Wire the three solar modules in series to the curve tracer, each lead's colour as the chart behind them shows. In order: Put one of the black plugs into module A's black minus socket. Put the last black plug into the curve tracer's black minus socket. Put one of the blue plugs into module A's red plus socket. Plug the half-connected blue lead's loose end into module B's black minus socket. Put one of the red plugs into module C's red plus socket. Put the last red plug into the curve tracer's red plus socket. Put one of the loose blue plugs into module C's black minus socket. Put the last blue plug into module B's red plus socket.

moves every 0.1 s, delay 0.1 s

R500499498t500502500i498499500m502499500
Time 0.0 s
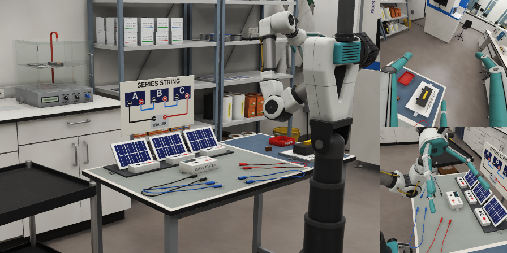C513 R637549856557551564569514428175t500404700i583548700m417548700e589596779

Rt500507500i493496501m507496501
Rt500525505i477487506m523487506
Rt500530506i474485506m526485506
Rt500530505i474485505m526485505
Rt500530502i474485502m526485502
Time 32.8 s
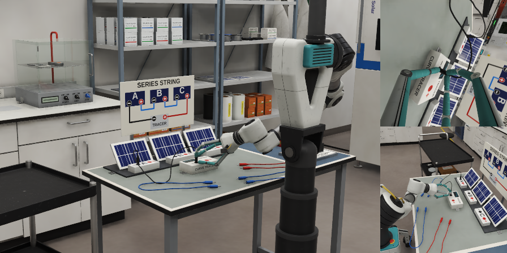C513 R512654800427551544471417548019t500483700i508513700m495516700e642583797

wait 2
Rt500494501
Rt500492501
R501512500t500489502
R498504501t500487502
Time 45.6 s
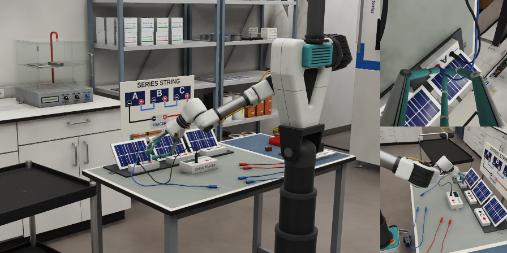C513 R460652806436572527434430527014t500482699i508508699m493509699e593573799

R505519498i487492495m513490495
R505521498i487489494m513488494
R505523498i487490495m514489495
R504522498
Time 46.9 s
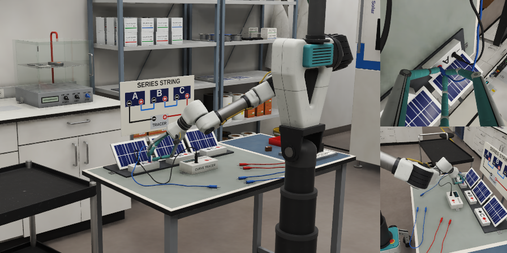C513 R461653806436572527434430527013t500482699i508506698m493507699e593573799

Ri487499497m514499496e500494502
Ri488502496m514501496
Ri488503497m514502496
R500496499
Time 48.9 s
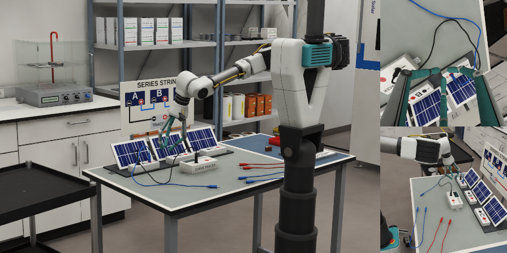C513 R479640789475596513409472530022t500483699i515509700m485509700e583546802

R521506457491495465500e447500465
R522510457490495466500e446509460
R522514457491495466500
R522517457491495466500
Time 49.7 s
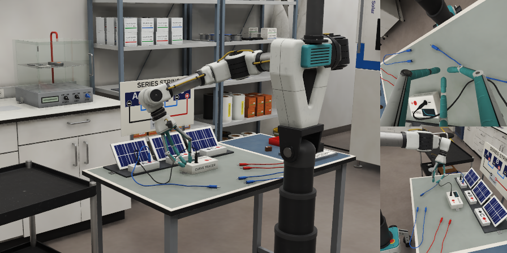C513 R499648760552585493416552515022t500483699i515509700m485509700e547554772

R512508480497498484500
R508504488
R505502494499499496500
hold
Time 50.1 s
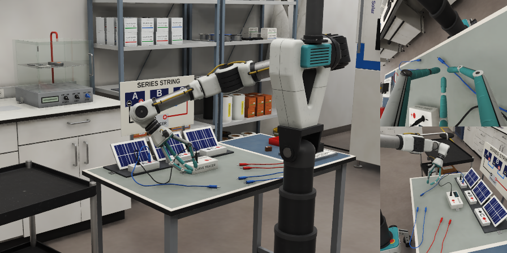C513 R504651752569572491429570510022t500483699i515509700m485509700e539564754

hold
hold
R507504498501500500500
R514510497
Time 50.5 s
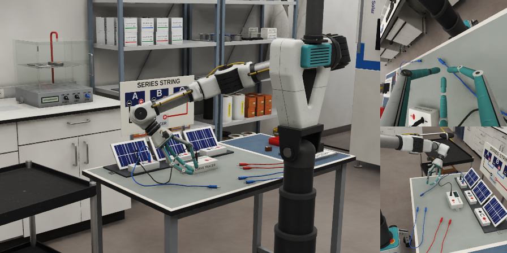C513 R504651752570571491430571509022t500483699i515509700m485509700e539564753

R524520496e514505525
R531526495
R533528494
R529526494
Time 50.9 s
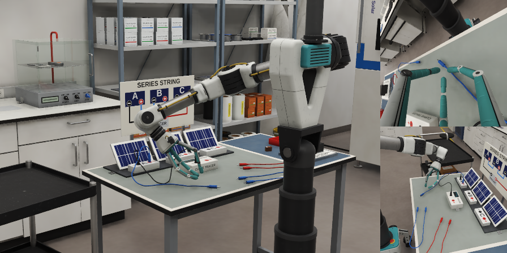C513 R512659750570571492430571509022t500483699i515509700m485509700e545567763

R522521496
R515516497
R509511497
R505507498
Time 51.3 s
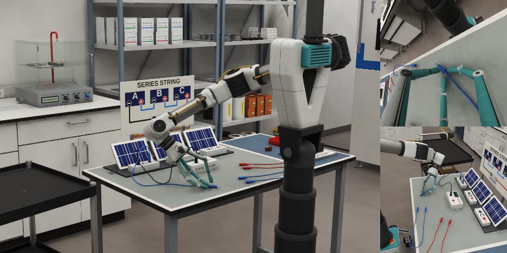C513 R519666749570571491430571509020t500483699i514507699m485507699e549570767

R504505498i501503501
Ri502505501m499505501
Ri503507502m499507502
R502503498i503508502m498508502
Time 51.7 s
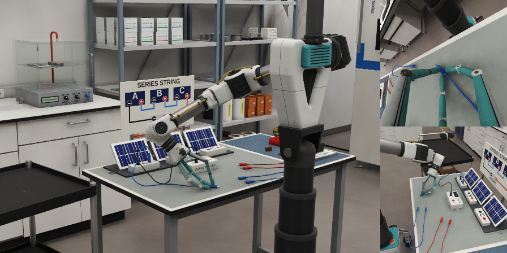C513 R520667749570571491430570510017t500483699i513503698m487504698e549570767

Ri504509503m497509503
Ri504510503m497510503
Ri505511503m497511503
Rt500499500i500506502m501506502
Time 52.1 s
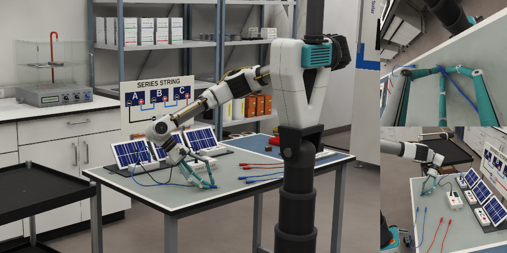C513 R520667749570571491430571510017t500483699i513504698m487504698e549570767

Ri479494494m521494494
hold
Ri485496496m514496496
Rt500501500i487501497m513501497
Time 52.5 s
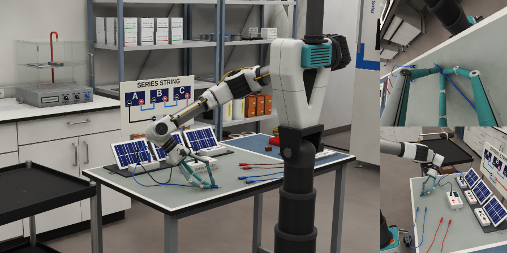C513 R520668749570571491430571509010t500481699i507500697m492500697e549571767

hold
Rt500503500m513502497
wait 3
R500496499
R500490499
R499478502
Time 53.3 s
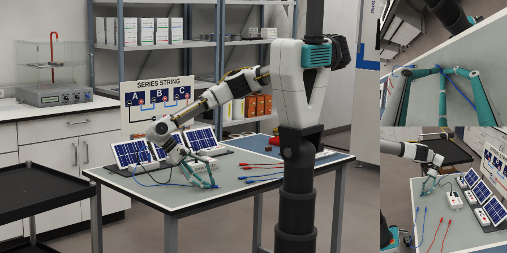C513 R521666749570571491430571509009t500484700i507503698m492503698e550570767

R497467506t500498500e500478512
R496462508m513498496e497471512
R496466508e495469508
R497478504e495479503
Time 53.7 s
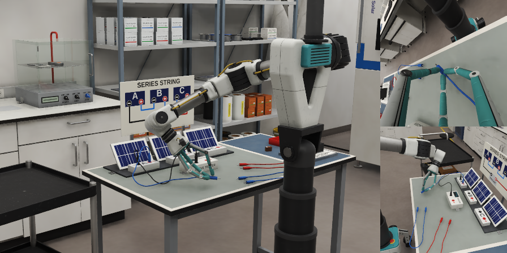C513 R519655752570571491430570509010t500482700i507503698m492503699e549561772

R499488501m515497495
R500496499m517496495
hold
hold
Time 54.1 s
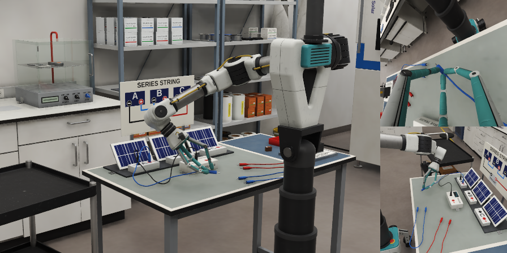C513 R519653753570571491430570509010t500482700i508503698m493502699e549558773

hold
R492494515503502507500
R484488534506503515500
R475482554509505523500
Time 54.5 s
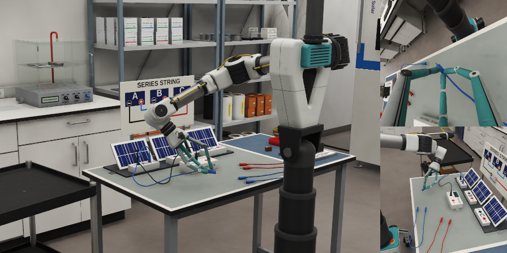C513 R516652757565576492425565513010t500482700i508503698m493502699e551555776

R471480562510505527500e530464540
R468478567510506530500
R467478568511506531500
R469479567511506531500
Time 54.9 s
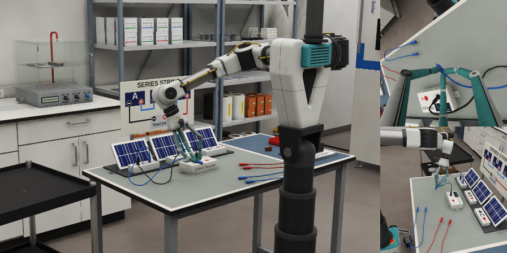C513 R504646781535594499409534525010t500482700i508503698m493502699e563543791

R472481564512506531500e546482533
R478484558512506532500e551484532
R485488552512506532500e555492530
R493491544512506533500
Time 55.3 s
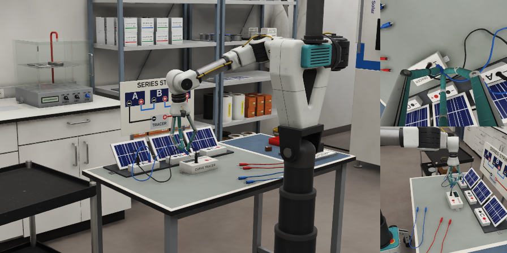C513 R494642801504599510406500533010t500482700i508502698m494502699e575538799

R499495539513506534500
R502497535513506534500
R502498533512506534500
R501501530511505531500
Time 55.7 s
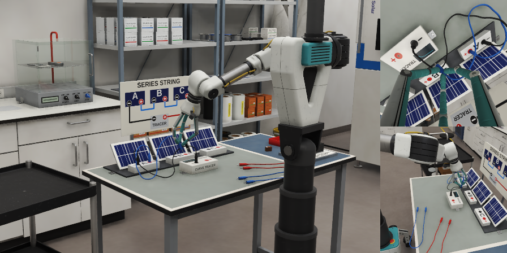C513 R490640819463588528419454537010t500482700i508502698m494502699e603544809

R500505526510504527500
R498510518507502519500
R496514511505501511500
R495514505
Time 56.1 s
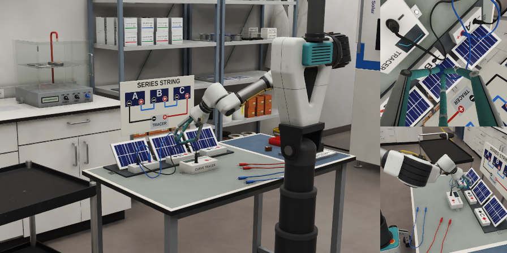C513 R489642827444574537435433535010t500482700i508502698m494502699e614556809

R496512502e497509499
R498507501
hold
hold
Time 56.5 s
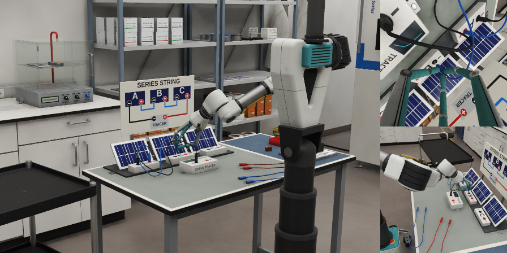C513 R488646828443573538436431534010t500482700i508502698m494502699e613559809

hold
hold
R500503498501502503500
R501506497501503506500
hold
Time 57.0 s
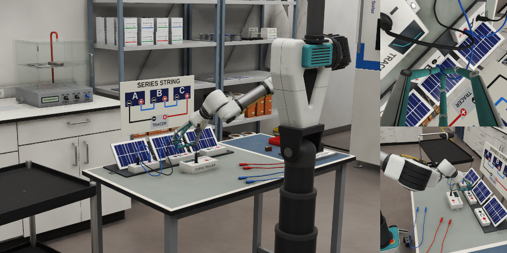C513 R488646828442571539437430535010t500482700i508502698m494502699e614561808

R501502498
R500501500
R498502501
R497502502
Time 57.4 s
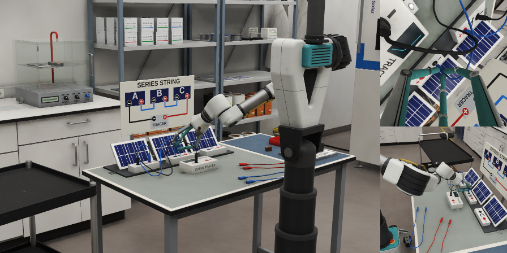C513 R488647828440569540440428535010t500482700i508502698m494502699e615563808

R497502502
R498502501
R499502500
hold
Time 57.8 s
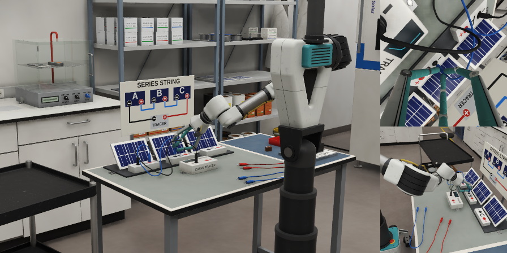C513 R487649829440569540440428535010t500482700i508502698m494502699e614564808

hold
hold
R501504498
R502507497
R503510497
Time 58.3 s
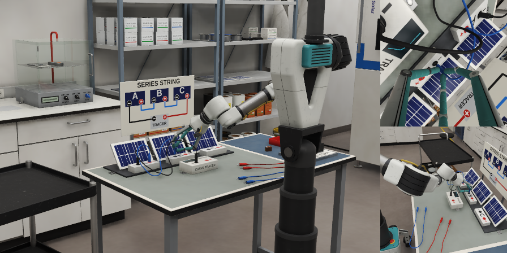C513 R487649829440569540441428535010t500482700i508503698m494503699e614564807

R503512497
R503514497500500500500
R503514497i485496495m515493494
R505517496i485494495m515491494
